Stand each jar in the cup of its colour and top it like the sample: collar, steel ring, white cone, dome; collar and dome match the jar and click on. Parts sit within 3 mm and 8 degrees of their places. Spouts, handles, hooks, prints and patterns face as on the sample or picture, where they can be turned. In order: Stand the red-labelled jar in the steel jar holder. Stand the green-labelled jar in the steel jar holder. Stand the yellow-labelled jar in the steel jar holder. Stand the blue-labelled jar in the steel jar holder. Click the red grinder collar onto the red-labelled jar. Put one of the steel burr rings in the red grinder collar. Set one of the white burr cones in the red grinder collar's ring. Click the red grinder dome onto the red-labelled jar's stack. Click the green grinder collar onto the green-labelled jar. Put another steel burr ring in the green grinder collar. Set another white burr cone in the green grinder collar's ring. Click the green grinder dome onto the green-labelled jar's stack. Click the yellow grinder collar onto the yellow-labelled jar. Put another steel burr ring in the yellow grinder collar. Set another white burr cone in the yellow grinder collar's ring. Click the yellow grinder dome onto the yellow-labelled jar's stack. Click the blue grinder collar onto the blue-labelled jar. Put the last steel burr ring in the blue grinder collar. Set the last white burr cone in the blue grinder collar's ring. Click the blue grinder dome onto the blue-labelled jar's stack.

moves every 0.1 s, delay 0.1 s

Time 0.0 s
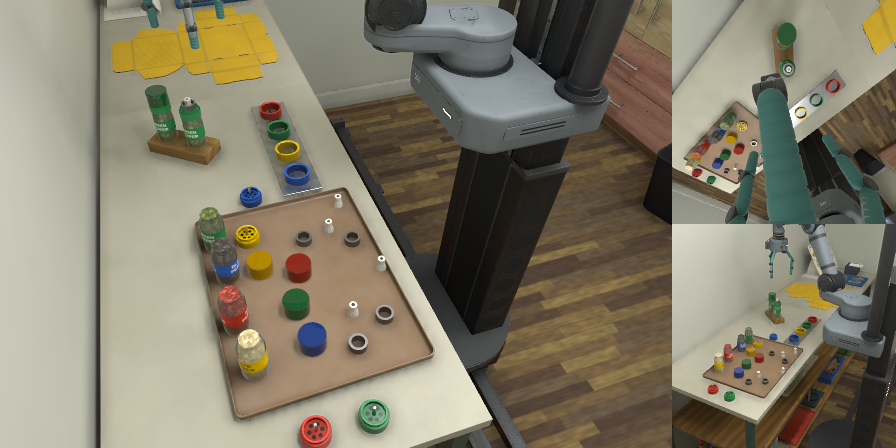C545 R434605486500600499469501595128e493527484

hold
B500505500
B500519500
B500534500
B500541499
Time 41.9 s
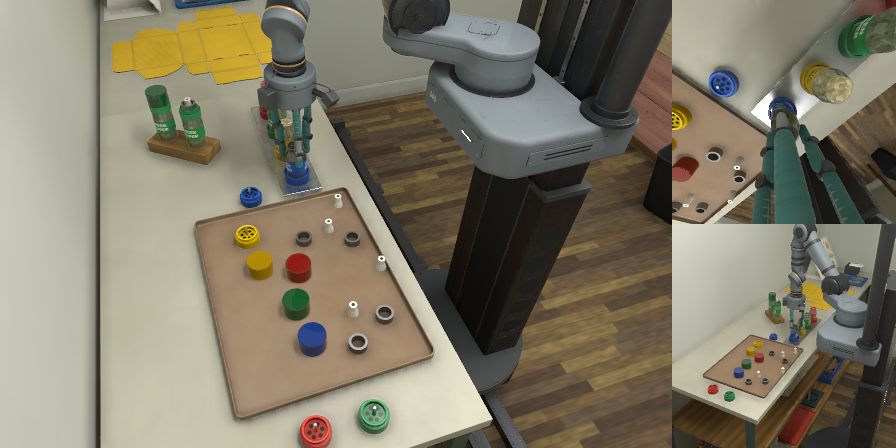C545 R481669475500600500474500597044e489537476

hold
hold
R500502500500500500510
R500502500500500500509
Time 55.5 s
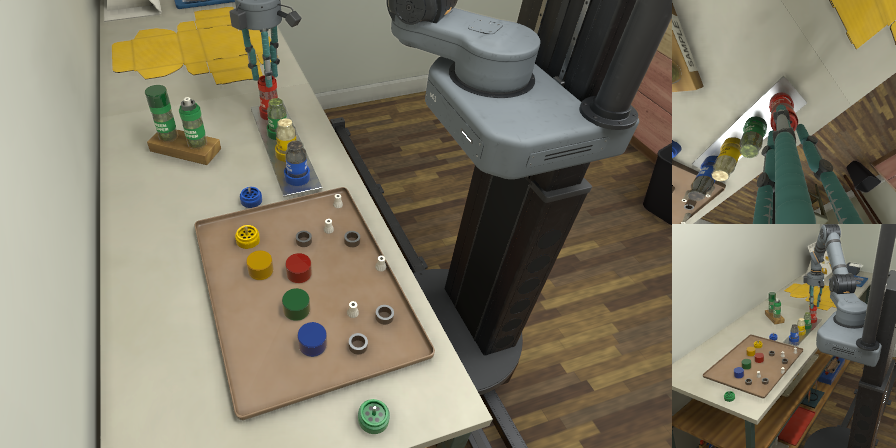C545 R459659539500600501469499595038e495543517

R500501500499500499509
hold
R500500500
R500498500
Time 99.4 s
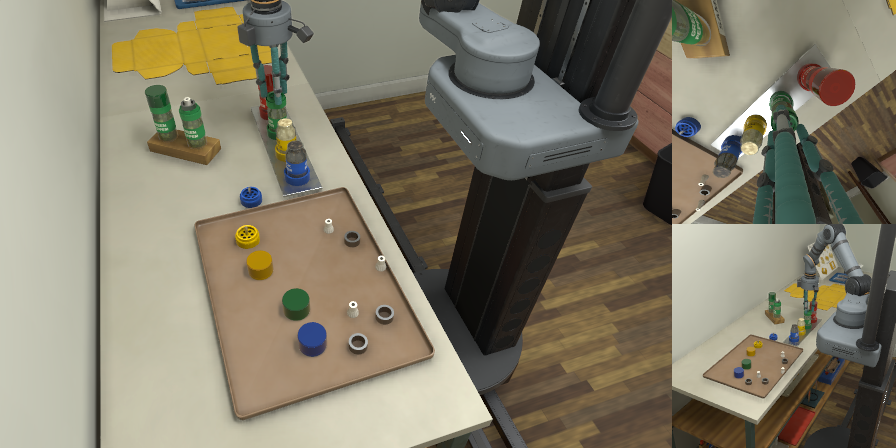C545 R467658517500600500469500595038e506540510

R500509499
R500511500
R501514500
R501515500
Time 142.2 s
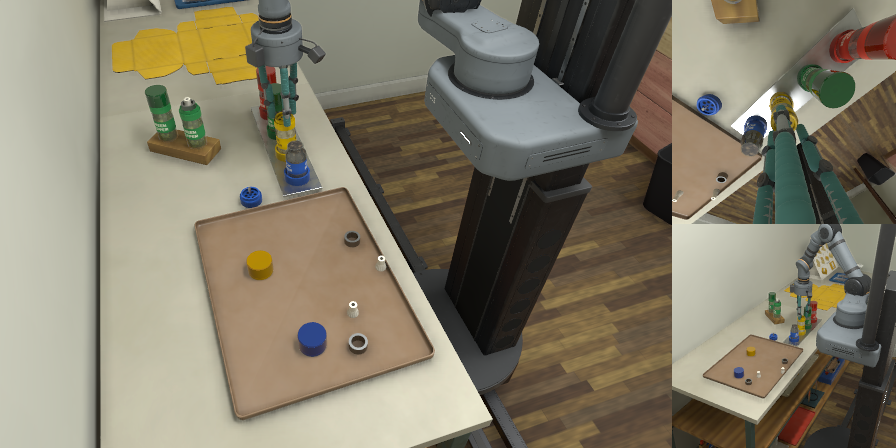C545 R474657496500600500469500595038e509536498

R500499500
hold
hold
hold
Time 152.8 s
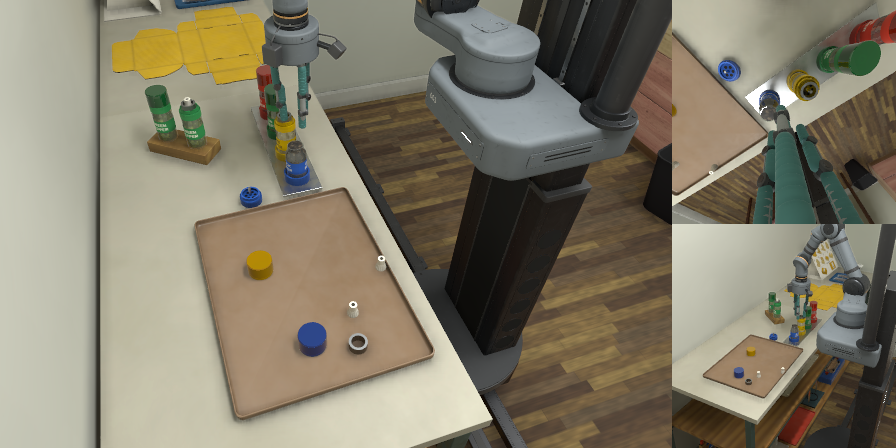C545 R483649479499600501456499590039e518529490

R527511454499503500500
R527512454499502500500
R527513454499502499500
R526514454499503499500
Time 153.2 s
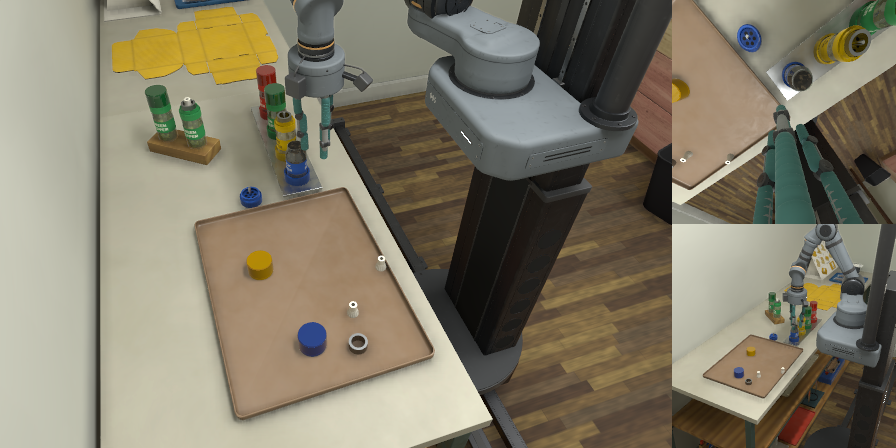C545 R495654460499600501459499591039e520528477

R526514454499503499500
R526513454499503500500
R526514454e510512465
R526515455499502499500e510513466
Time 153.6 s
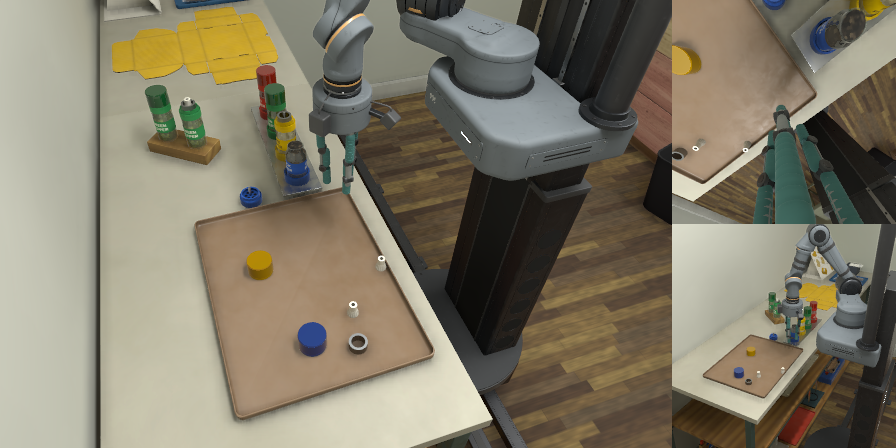C545 R507660440499600501463499593039e521531461

R526516456499503499500
R525518455499503500500
R524519456499503500500
R522519461
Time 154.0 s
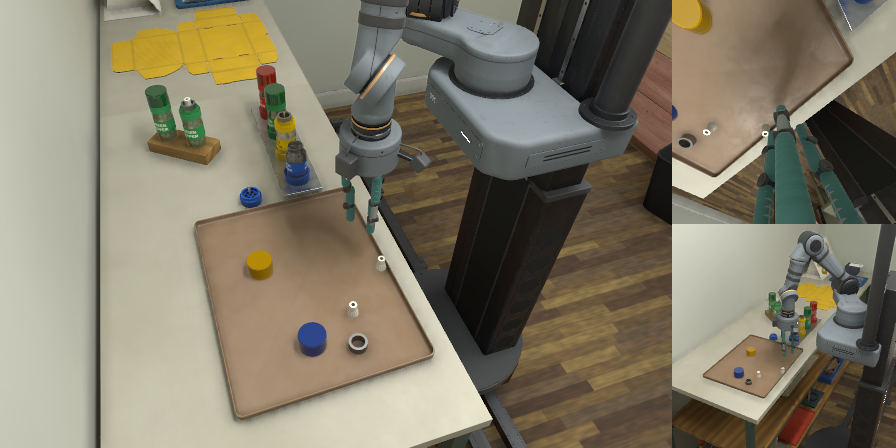C545 R518667421499600501467498594039e526538444

R517518471499502499500
R510516483
R504511492
R501505497
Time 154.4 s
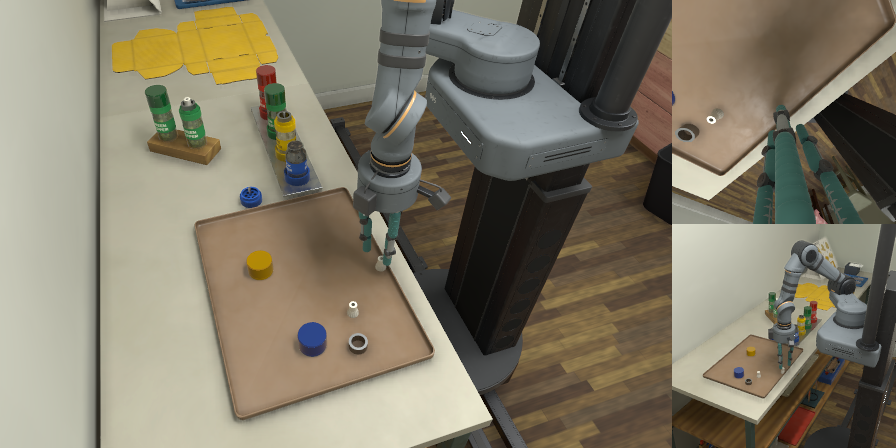C545 R524675410500600501469499595039e529546432

hold
R500500500499500500500
hold
hold
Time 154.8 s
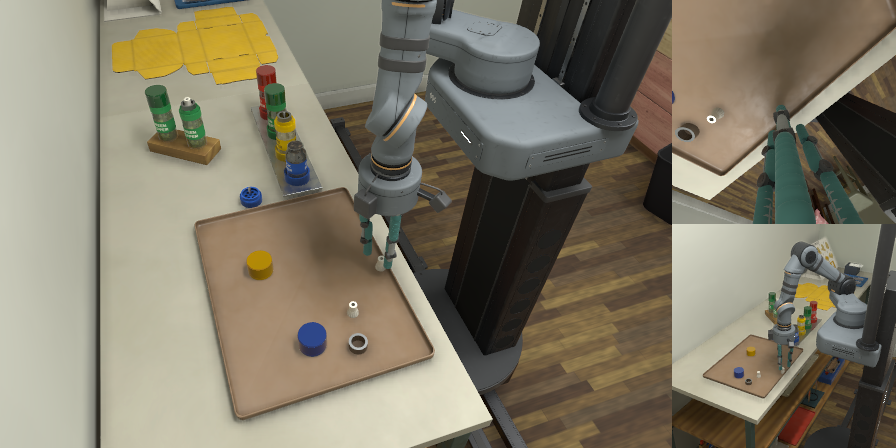C545 R525675410500600500469500595039e529547431

hold
R499504500500500500488
R499508501
R500510501
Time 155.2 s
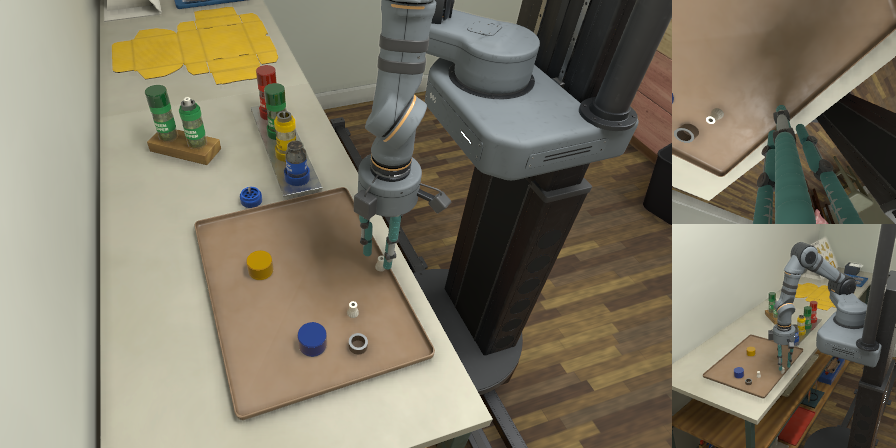C545 R524677410500600500469500595033e529548430

R500510500
R500507500
hold
hold
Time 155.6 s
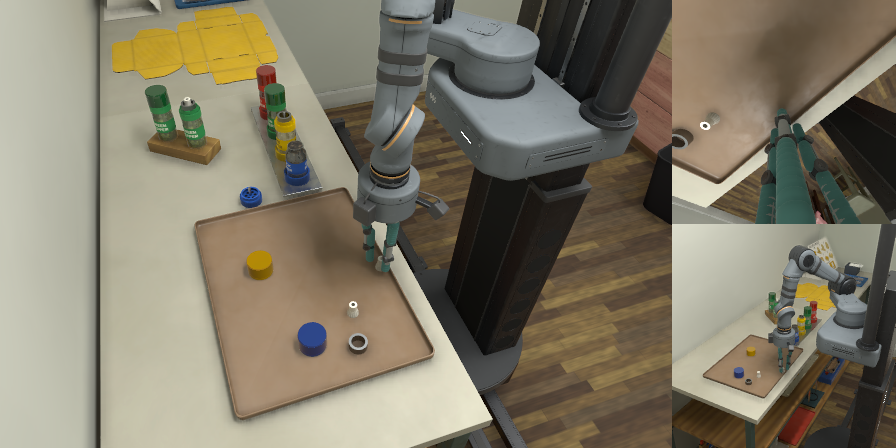C545 R524680410500600500469500595027e529550429

R500500500500500500473
hold
hold
hold
hold
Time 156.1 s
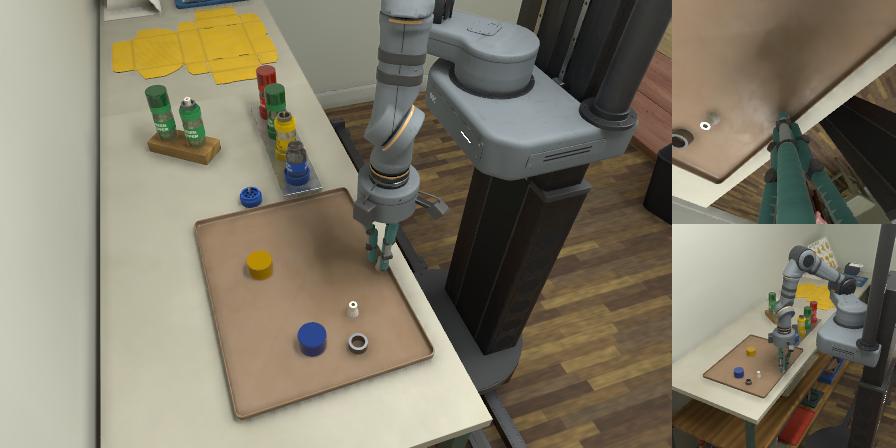C545 R524680410500600500469500595013e529550429

hold
R500499500
R500492500
R499484503
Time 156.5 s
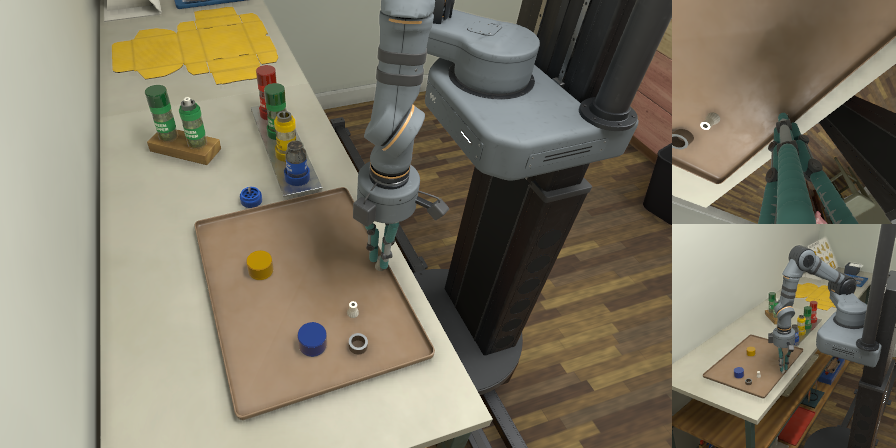C545 R524680410500600500469500595012e529550429

R493478512
R486476524
R480477534
R476478541
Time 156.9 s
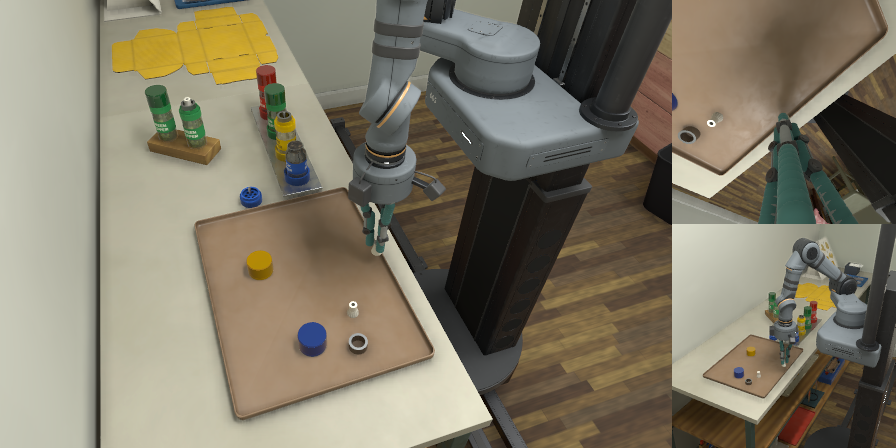C545 R521671415500600500469500595012e528542437

R474480544
R474482546
R474483546
R473484546
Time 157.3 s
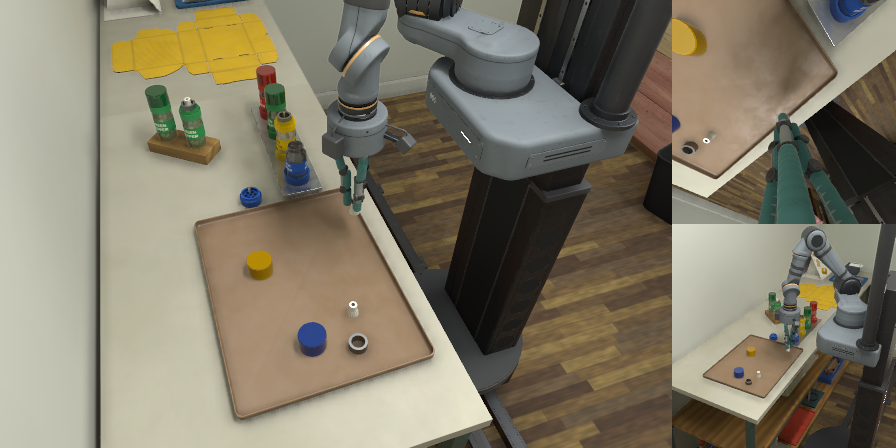C545 R510662433500600499469501595012e522534454

R473485546
R473485545
R473485546
R472485546
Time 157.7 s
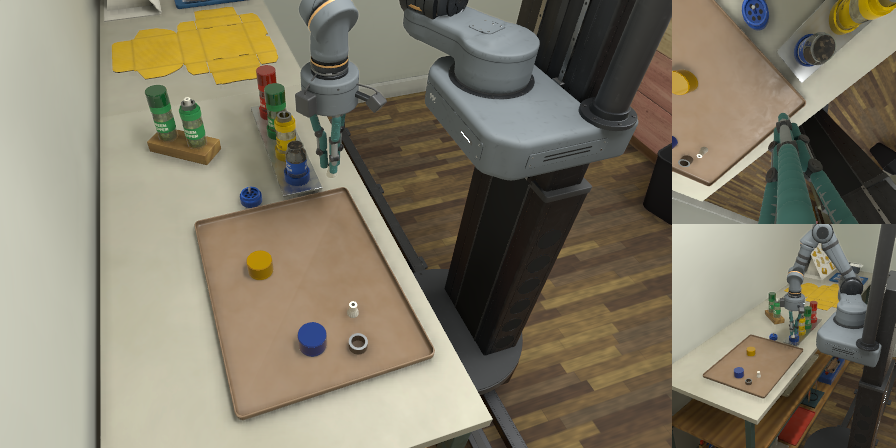C545 R499655453500600499469501595012e520529471

R472486546
R472486547e502500531
R472487547
R472489546
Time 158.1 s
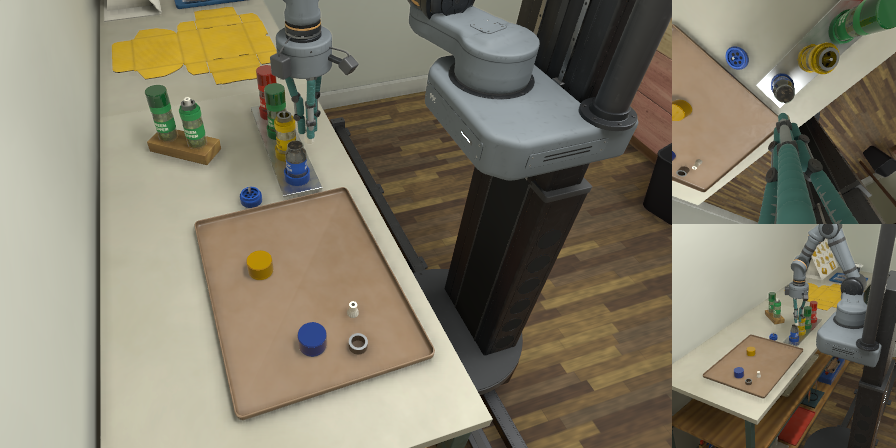C545 R487649473500600499469501595012e520527486

R473493543
R476497538
R484502528
R491506517
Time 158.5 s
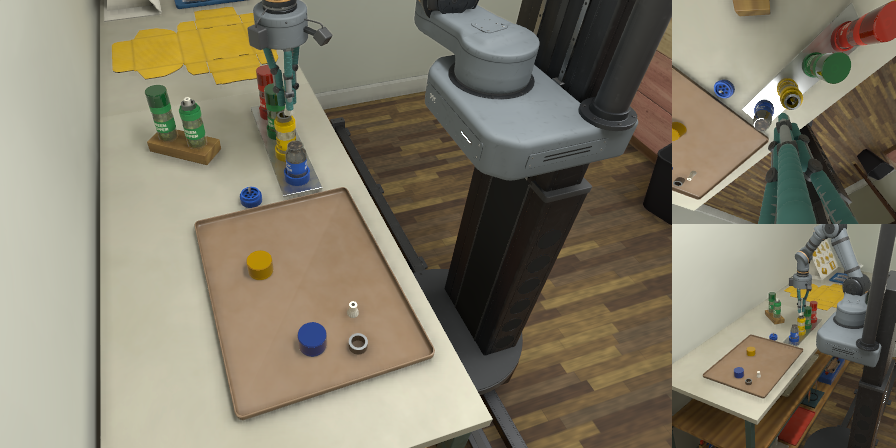C545 R476645491500600499469501595012e517529496

R495505506
hold
R500500499
hold
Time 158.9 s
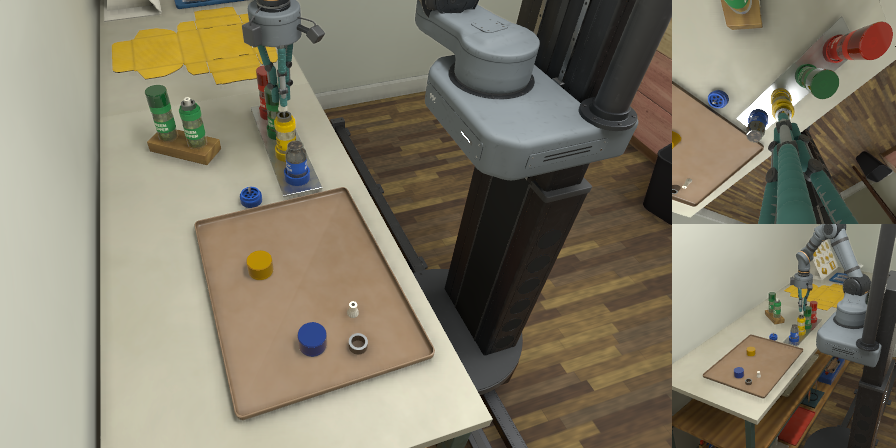C545 R473647496500600500469500595012e514531497

hold
hold
R500503500
R501507501
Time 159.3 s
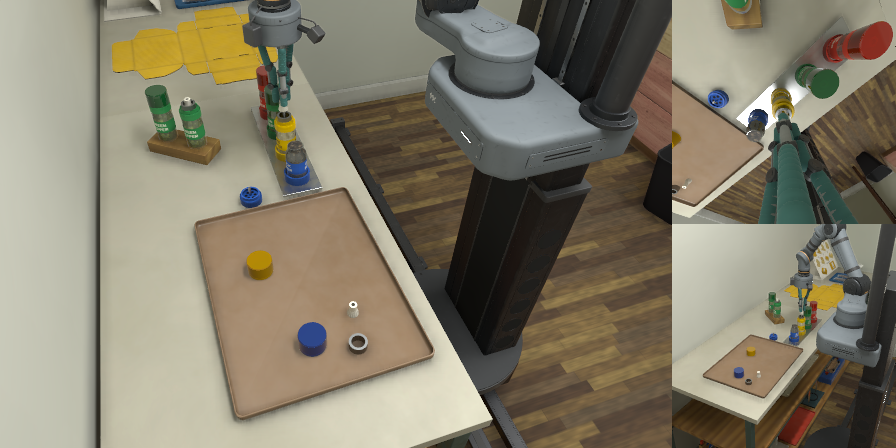C545 R473648496500600500469500595012e514531497

R501510501
R500511500
R500511500
R500511500
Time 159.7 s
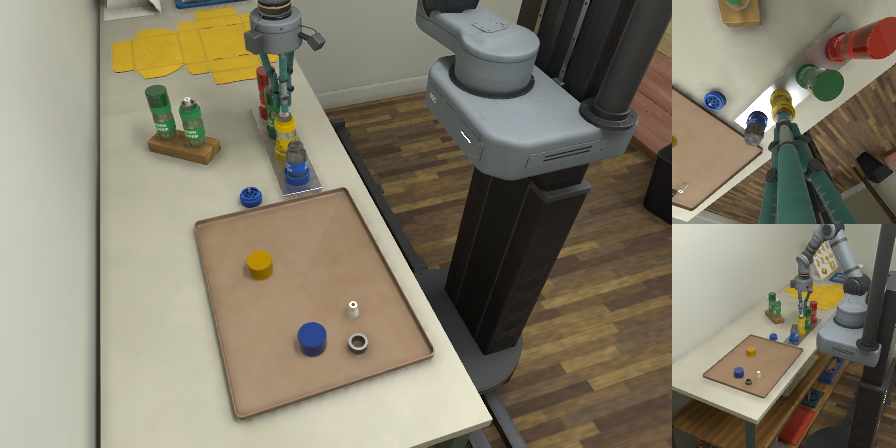C545 R474652496500600500469500595012e512532497

R500509500
R500507500
R500504500
hold
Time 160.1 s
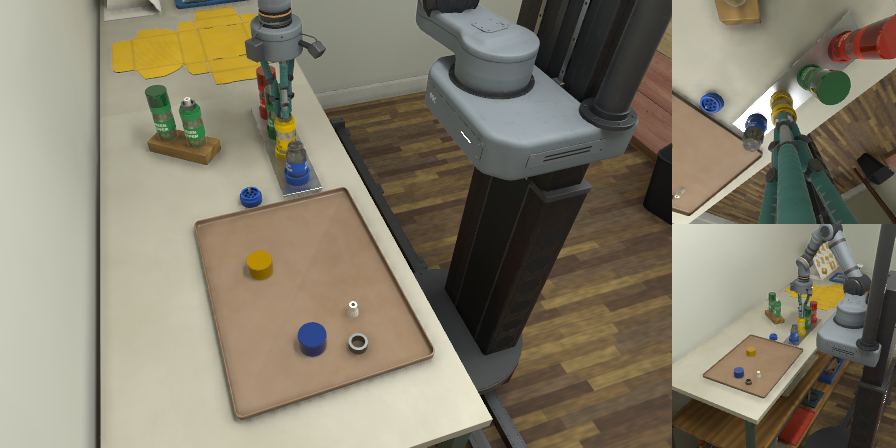C545 R474655496500600500469500595012e510534497

hold
R500502500500500500540
R500502500500500500540
R501501500500500500540
R500500500500500500540
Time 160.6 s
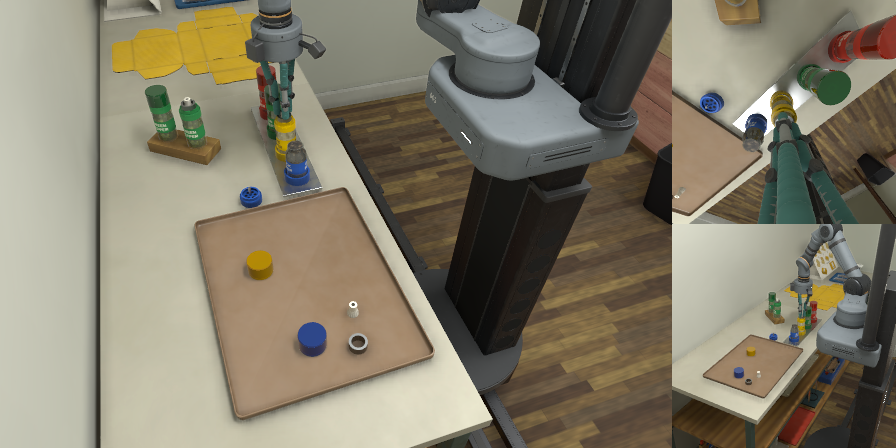C545 R474655496500600500469500595018e510535497

R500500500500500500536
hold
hold
hold
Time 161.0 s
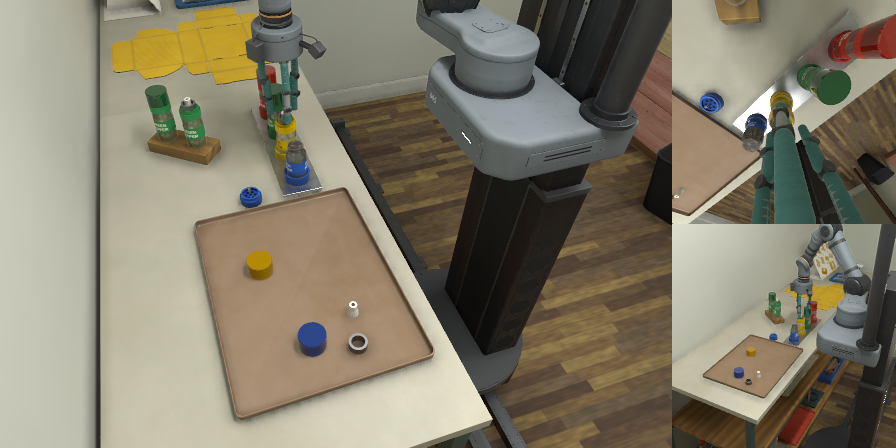C545 R474655496500600500469500595056e510535497

hold
hold
R500494499
R500484498
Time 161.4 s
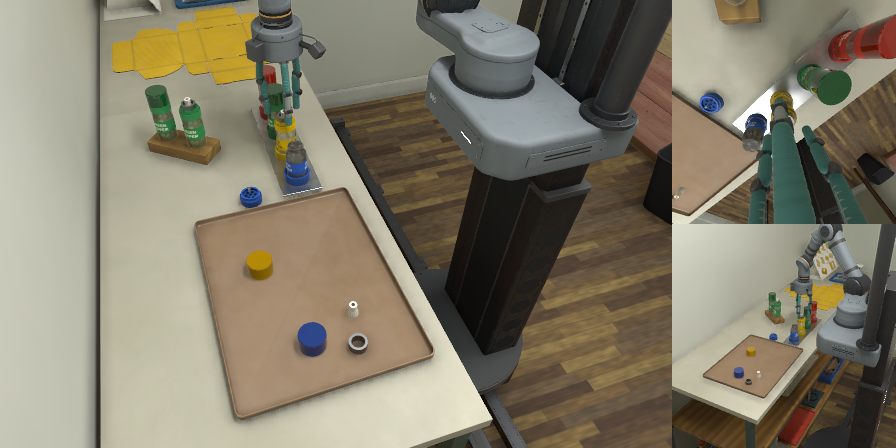C545 R474655496500600500469500595061e510535497

R499480487
R497484469
R496491454
R495500447
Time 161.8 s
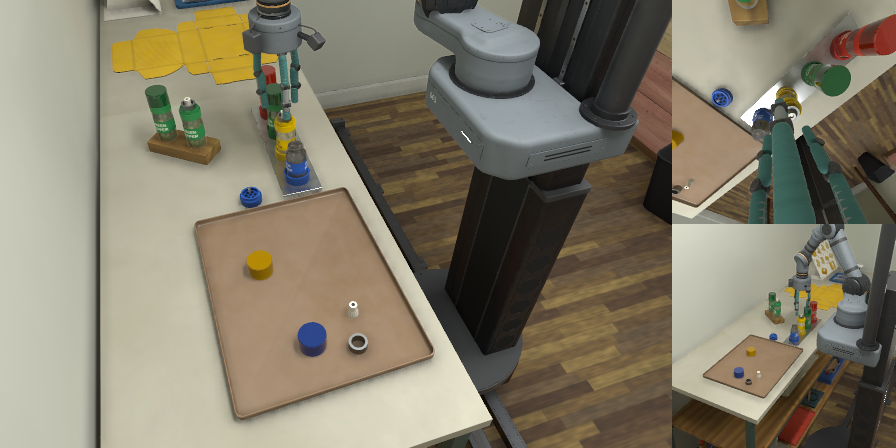C545 R473648490499600500469500595061e513531494

R495505446
R495509446500500500500e488509468
R496511447
R496511447
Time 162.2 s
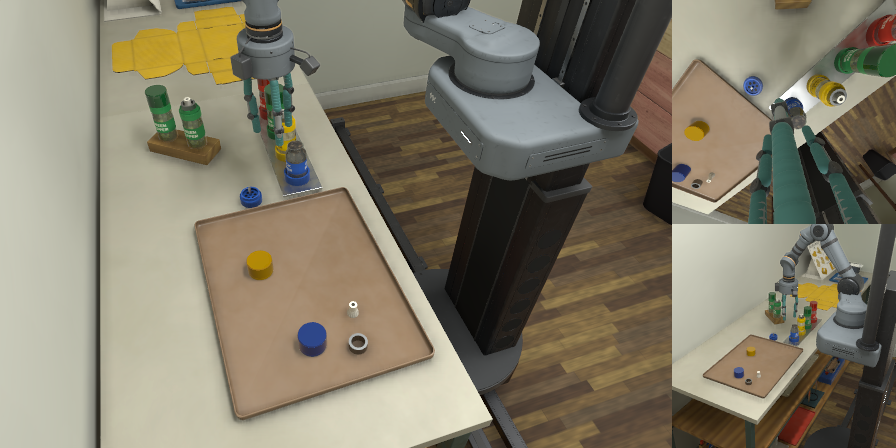C545 R471650467500600501469499595061e509532480

R495512448
R495514447
R495514449
R496515449
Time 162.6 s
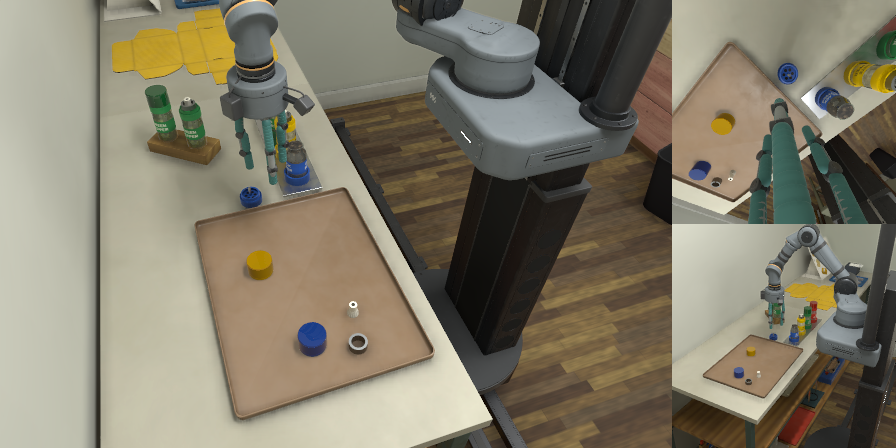C545 R470655444500600501469499595061e503537464

R496517449
R495519450
R495522453
R496525459
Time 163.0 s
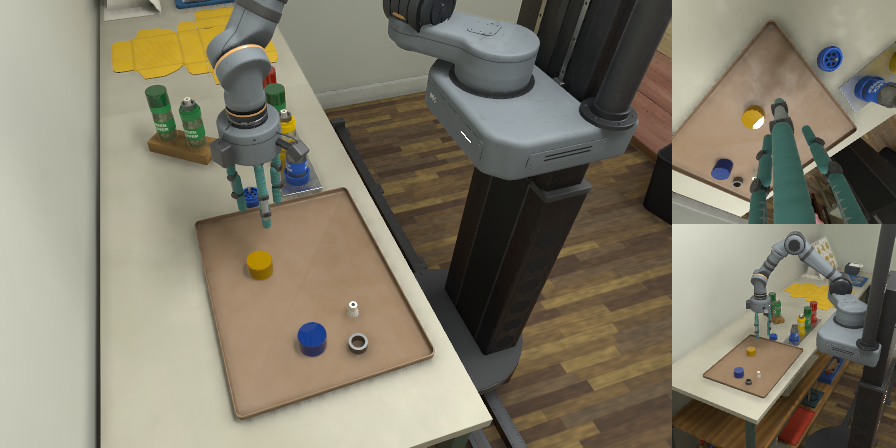C545 R468663422501600501469499595061e498545447

R497524470
R498519484
R499512494
R499505499
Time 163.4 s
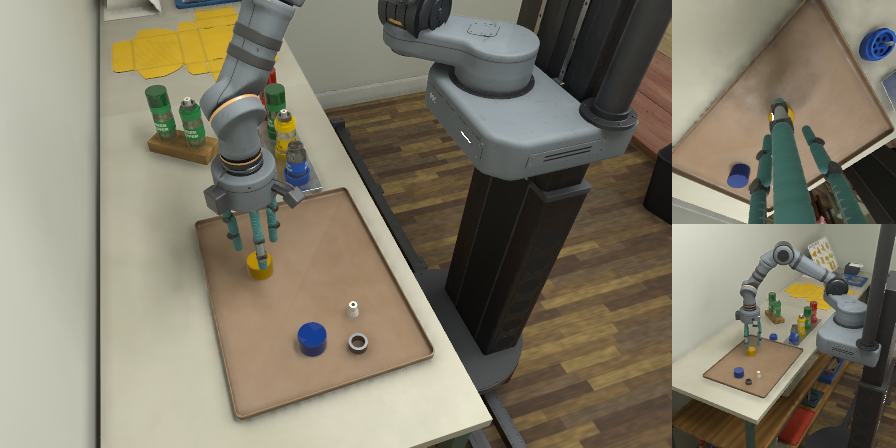C545 R467672408501600501469499595061e494554436

R500501500
hold
hold
hold
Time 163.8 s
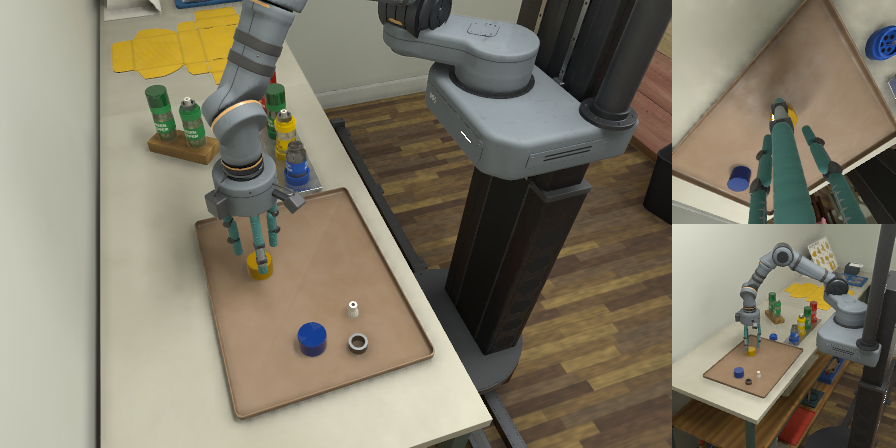C545 R467674408500600500469500595061e494555435

R500504500
R500508500
R500511500
R500512500
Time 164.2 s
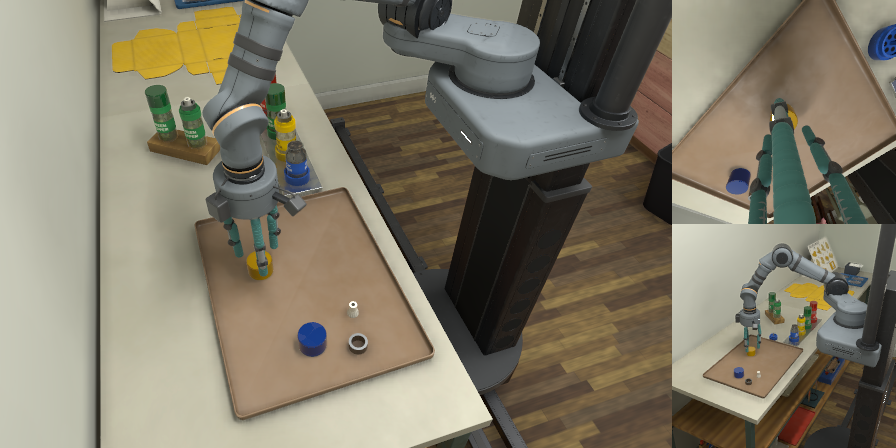C545 R467676408500600500469500595061e493556435

R500510500
R500507500
R500504500
hold
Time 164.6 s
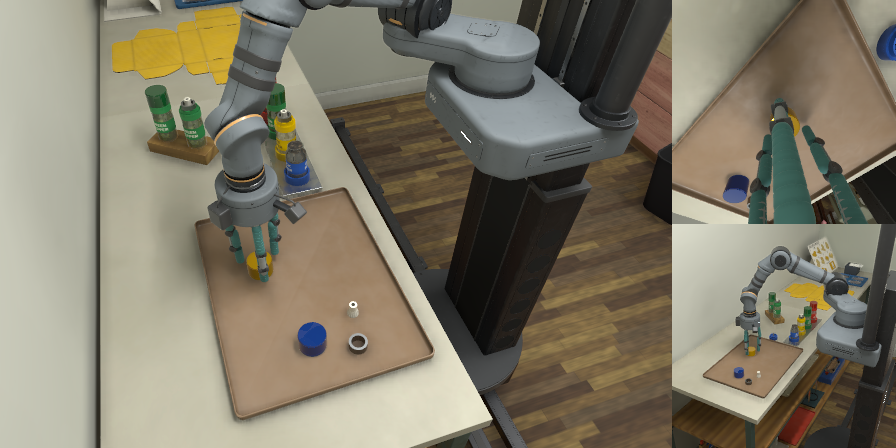C545 R467680408500600500469500595061e492559434

hold
R500500500500500500460
R500500500500500500460
R500500500500500500460
R500500500500500500460
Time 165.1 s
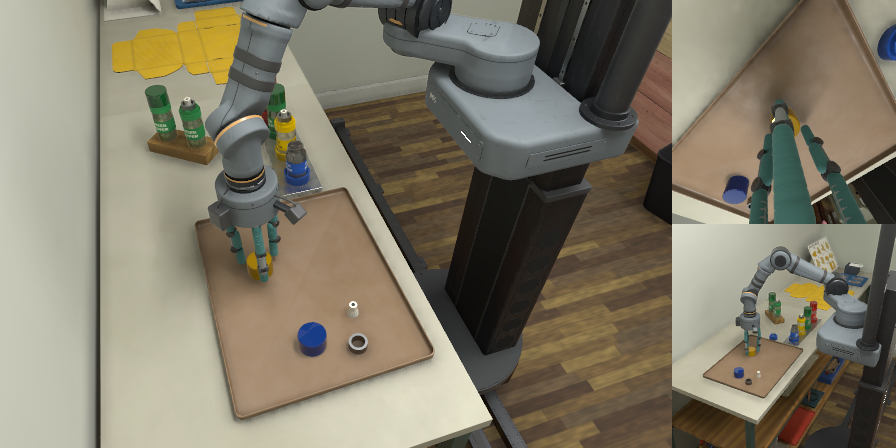C545 R467680408500600500469500595053e492559434

R500500500500500500490
R500500500500500500490
R500498500500500500490
R500492500e505496506
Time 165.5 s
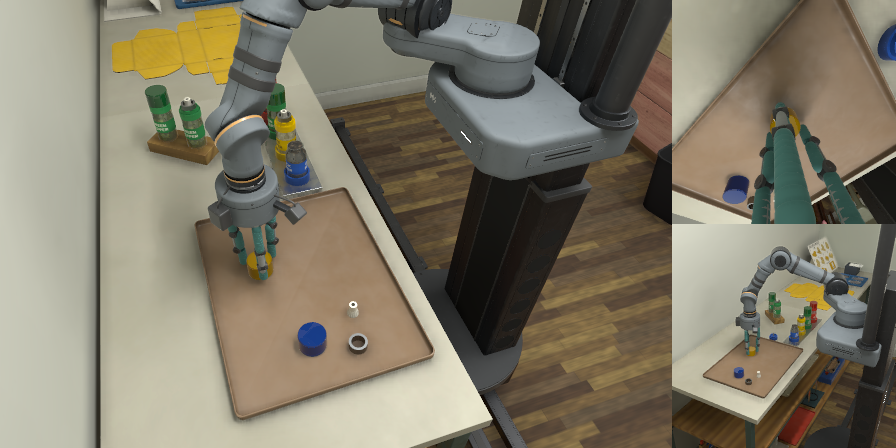C545 R467680408500600500469500595046e492559434

R500484502e506489508
R501475513e507482516
R502471525e509475525
R504473539
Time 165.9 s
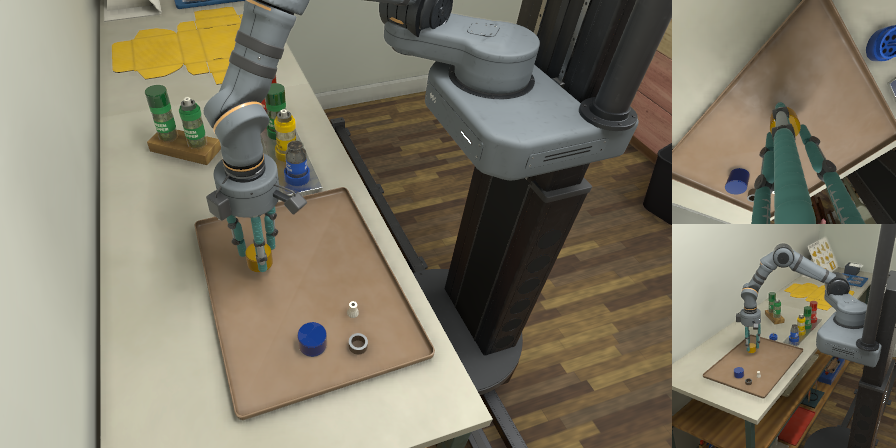C545 R467674410500600500469500595046e495555438

R505477548
R504479553
R504481553
R505482553
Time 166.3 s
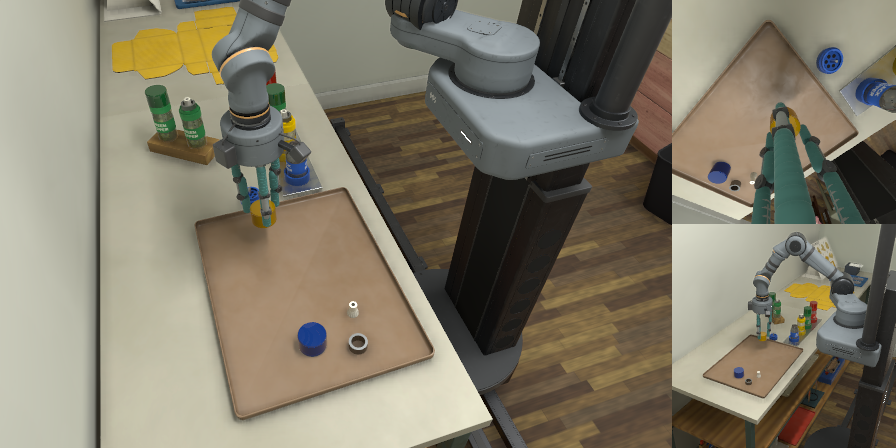C545 R469663429499600499469500595046e499544453

R505482554
R504483554
R504483553
R504482552
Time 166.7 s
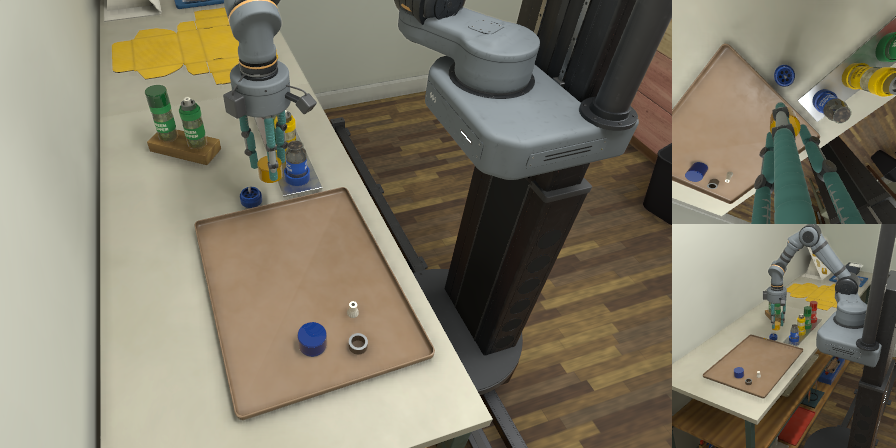C545 R470655452499600499469500595046e504536471

R505482553
R505482554
R504483553
R504488551
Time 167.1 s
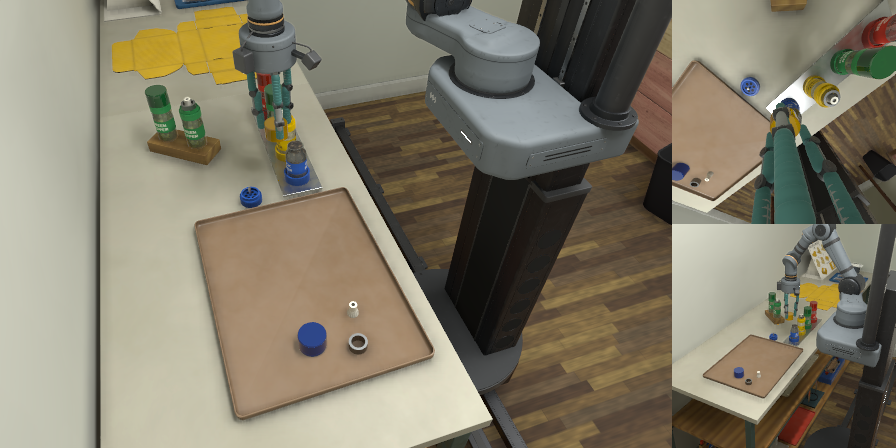C545 R472647475499600499469500595046e512530486

R504494545
R502503531
R501509517
R500508507
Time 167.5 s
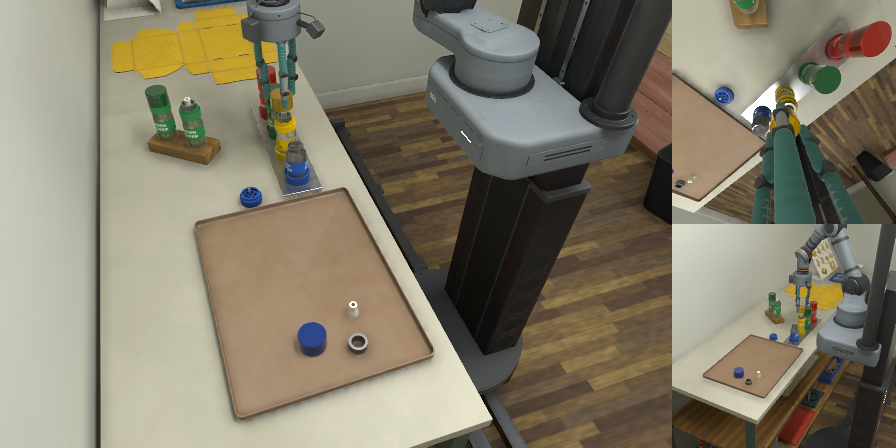C545 R474644494500600499469501595046e516529496

hold
hold
R500500499
hold
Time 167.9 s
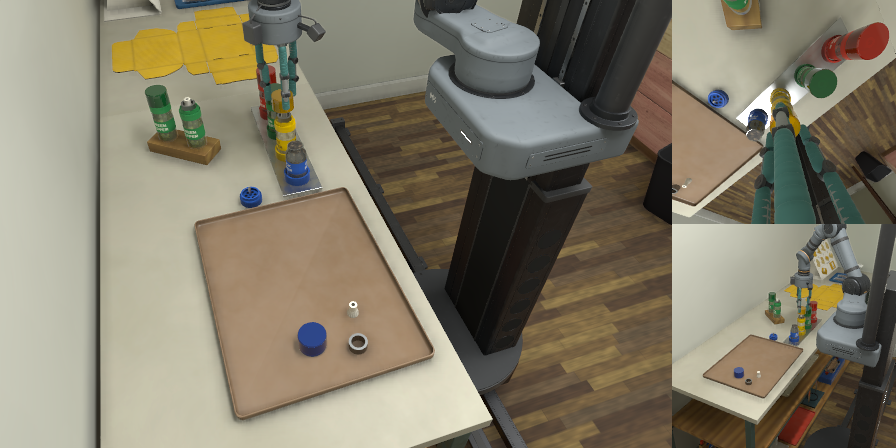C545 R474646496500600500469500595046e515530497

hold
hold
hold
R501504500
R501508500
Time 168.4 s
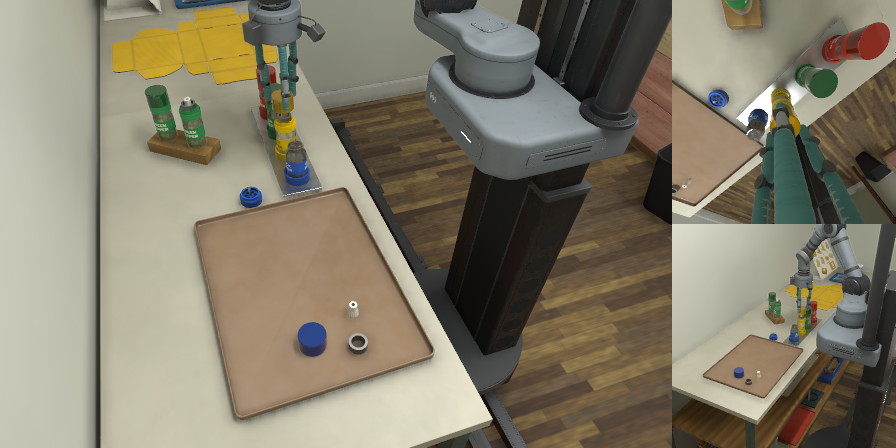C545 R474646496500600500469500595046e515530497

R500511500e496507501
R500511500e495508501
R500511500e495507501
R500511500
